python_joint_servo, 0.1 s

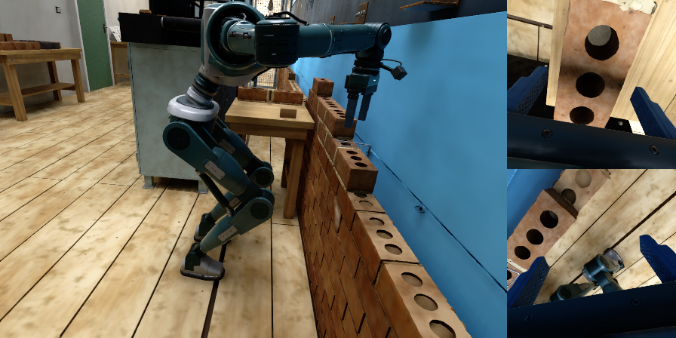R joints 83 73 -78 113 -89 96 -107, 402 -342 806, 0 0 -100, -54 -84 0, 110. L joints 104 107 -108 38 90 -85 -67, 75 815 729, -1 0 -100, 1 -100 0, 101. Torso joints 214. Base. Camera 149 -1144 979, -2 92 -40, 100 5 7
right.servo_j([1.457, 1.266, -1.358, 1.967, -1.560, 1.684, -1.872])
right.gripper.move(0.110)
left.servo_j([1.815, 1.860, -1.877, 0.664, 1.574, -1.479, -1.173])
left.gripper.move(0.101)
torso.move(0.214)
base.move(0.000, 0.000, 0.000)

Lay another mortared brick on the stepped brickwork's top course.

left.servo_j([1.810, 1.879, -1.876, 0.680, 1.569, -1.467, -1.187])
